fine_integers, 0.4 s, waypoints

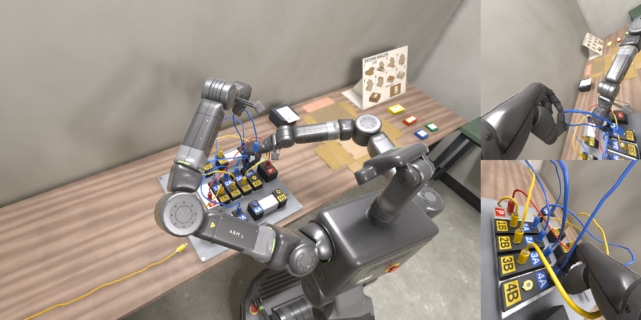R 523 119 896, -2 12 -99, 59 80 9, 0, tips 15 37 124, 25 60 128, 6 43 122, -11 43 56, -22 42 51. L 473 209 1269, 21 -21 -96, -68 68 -29, 0, tips 17 -38 107, 19 -52 108, 7 -45 63, -10 -43 56, -22 -42 51. Base. Camera -171 534 1863, 57 -31 -76, -37 -93 10
52339,11869,89587,-9519,-29341,-1680,0,1532,3681,12378,2486,5986,12775,626,4324,12177,-1051,4273,5597,-2207,4167,5077,47268,20891,126865,-11504,27706,-4118,0,1702,-3815,10661,1905,-5228,10807,660,-4488,6260,-1043,-4254,5605,-2180,-4163,5118,0,0,0

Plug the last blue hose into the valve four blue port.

52286,11933,89624,-9503,-29378,-1671,0,1798,5482,11732,2175,4184,12174,548,4190,12072,-1025,4254,5612,-2147,4127,5093,47261,20902,126841,-11505,27701,-4119,39,1818,-4673,10173,2038,-4429,10316,658,-4411,6319,-1057,-4222,5611,-2108,-4078,5184,-15,-1,-3
